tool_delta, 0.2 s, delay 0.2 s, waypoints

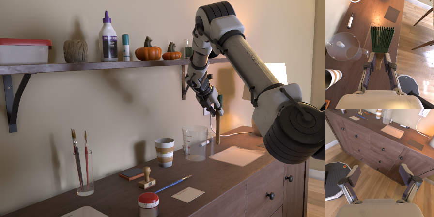R 849 299 1069, -87 42 27, 21 -19 96, 96. L 218 223 1228, 45 72 53, 84 -15 -52, 23. Camera 462, 0 16 99, 100 3 0

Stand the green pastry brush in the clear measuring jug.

R500500500500500500500 L540477465507535497477
